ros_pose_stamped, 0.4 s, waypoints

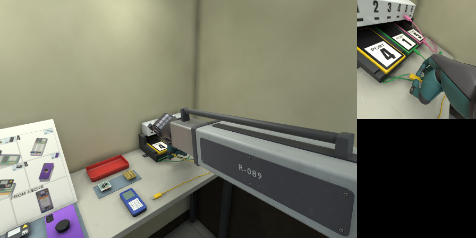R 703 29 802, 15 14 -98, 41 -91 -7, 0, tips 17 36 104, 19 59 104, 7 33 70, -8 29 64, -18 30 57. Base. Camera 54 288 1253, 86 -37 -36, -40 -92 -1
pose: {position: {x: 0.7027, y: 0.0288, z: 0.8017}, orientation: {x: -0.973, y: -0.208, z: -0.088, w: 0.052}}
gripper: {position: 0.0000}
thumb: {thumb_x: 0.0173, thumb_y: 0.0356, thumb_z: 0.1040}
index: {index_x: 0.0189, index_y: 0.0595, index_z: 0.1045}
middle: {middle_x: 0.0068, middle_y: 0.0327, middle_z: 0.0699}
ring: {ring_x: -0.0078, ring_y: 0.0289, ring_z: 0.0641}
little: {little_x: -0.0176, little_y: 0.0305, little_z: 0.0570}
base: {forward: 0.0000, left: 0.0000, turn_left: 0.000}

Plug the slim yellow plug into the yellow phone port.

pose: {position: {x: 0.7318, y: 0.0356, z: 0.7930}, orientation: {x: -0.988, y: -0.119, z: -0.090, w: 0.043}}
thumb: {thumb_x: 0.0181, thumb_y: 0.0409, thumb_z: 0.1012}
index: {index_x: 0.0198, index_y: 0.0542, index_z: 0.1015}
middle: {middle_x: 0.0067, middle_y: 0.0326, middle_z: 0.0705}
ring: {ring_x: -0.0081, ring_y: 0.0290, ring_z: 0.0633}
little: {little_x: -0.0170, little_y: 0.0305, little_z: 0.0574}
base: {forward: 0.0001, left: -0.0001, turn_left: 0.000}
